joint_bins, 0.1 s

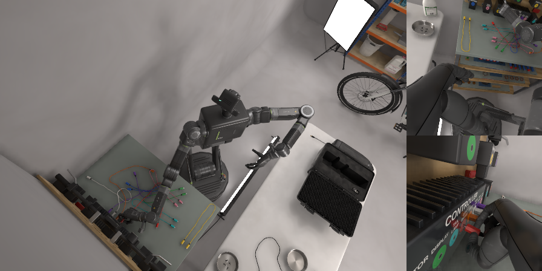R joints 28 30 25 47 -57 -79 121, 329 -766 29, 2 -63 -78, -73 -54 42, 0, tips 19 39 105, 18 60 108, 7 45 63, -10 43 56, -22 42 51. L joints -54 108 47 133 132 -45 16, 236 135 258, -63 -41 -66, -71 65 27, 96, tips 15 12 123, 21 -106 124, 4 -106 125, -13 -107 122, -28 -104 102. Torso joints 394. Base. Camera 681 -562 1720, -41 26 -87, 33 94 13

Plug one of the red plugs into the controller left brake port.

134 129 126 118 125 128 136 0 128 128 128 128 128 128 128 128 128 128 128 128 128 128 128 128 128 128 128 128 128 128 255 128 128 128 128 128 128 128 128 128 128 128 128 128 128 128 128 128 128 128
